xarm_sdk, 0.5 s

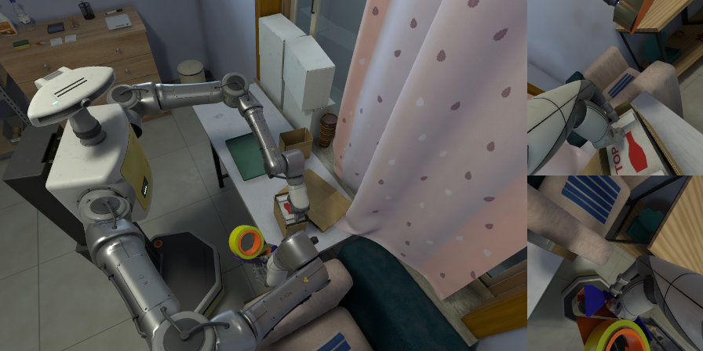R 474 -317 1002, -37 68 -63, -15 -72 -68, 0, tips 17 42 133, 25 55 135, 7 56 134, -11 54 131. L 639 -116 898, 0 0 -100, -11 99 0, 5, tips 16 -36 134, 17 -64 135, 7 -49 68, -11 -47 60. Base. Camera 414 -650 1881, 11 60 -79, 98 -19 0
right.set_servo_cartesian([474.3, -317.4, 1001.7, -133.0, 21.4, 9.7])
right.set_gripper_position(0)
right.move_thumb(17.2, 41.7, 133.5)
right.move_index(25.3, 55.1, 135.1)
right.move_middle(6.7, 56.0, 134.3)
right.move_ring(-11.3, 54.0, 131.1)
left.set_servo_cartesian([638.6, -116.3, 898.2, 179.9, 0.2, -173.4])
left.set_gripper_position(38)
left.move_thumb(16.1, -35.6, 133.8)
left.move_index(16.9, -63.9, 135.3)
left.move_middle(7.5, -48.9, 68.0)
left.move_ring(-10.6, -46.7, 60.4)
base.move(0.0, 0.0, 0.0)

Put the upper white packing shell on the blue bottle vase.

right.set_servo_cartesian([474.3, -317.6, 1002.2, -132.9, 21.5, 9.8])
right.move_thumb(10.2, 77.0, 114.4)
right.move_index(19.2, 33.3, 123.2)
right.move_middle(6.0, 52.0, 132.3)
right.move_ring(-11.0, 47.8, 127.9)
left.set_servo_cartesian([638.9, -118.6, 859.1, 178.9, 0.4, -173.4])
left.set_gripper_position(0)
left.move_thumb(17.1, -54.5, 127.0)
left.move_index(20.1, -44.7, 128.2)
left.move_middle(7.4, -48.9, 68.0)
left.move_ring(-10.6, -46.8, 60.4)
